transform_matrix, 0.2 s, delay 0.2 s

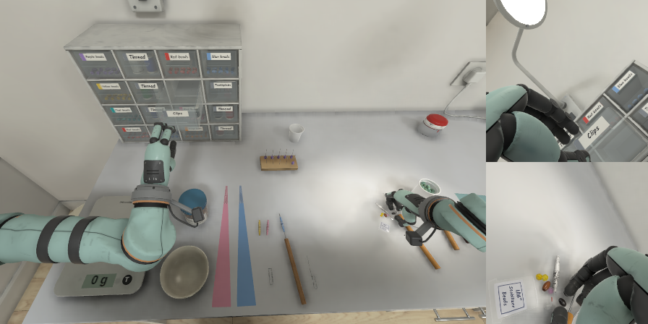R 457 -406 -2, 1 -18 -98, 100 4 0, 7, tips 14 25 91, 15 53 91, 5 37 63. L 551 132 190, 96 0 -27, -27 1 -96, 18, tips 13 -24 104, 18 -55 105, 3 -55 105. Camera 234 -4 482, 65 -3 -76, -3 -100 1
right matrix: -0.043 0.999 0.008 0.457 0.983 0.044 -0.177 -0.406 -0.178 0.000 -0.984 -0.002; gripper: 0.007; thumb: 0.014 0.025 0.091; index: 0.015 0.053 0.091; middle: 0.005 0.037 0.063
left matrix: -0.004 -0.272 0.962 0.551 -1.000 0.007 -0.002 0.132 -0.006 -0.962 -0.272 0.190; gripper: 0.018; thumb: 0.013 -0.024 0.104; index: 0.018 -0.055 0.105; middle: 0.003 -0.055 0.105

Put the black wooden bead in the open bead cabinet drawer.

right matrix: -0.043 0.999 0.008 0.457 0.983 0.044 -0.178 -0.406 -0.178 0.000 -0.984 -0.001; gripper: 0.001; thumb: 0.014 0.030 0.091; index: 0.015 0.048 0.091
left matrix: -0.004 -0.272 0.962 0.551 -1.000 0.007 -0.002 0.132 -0.006 -0.962 -0.272 0.189; index: 0.018 -0.056 0.105
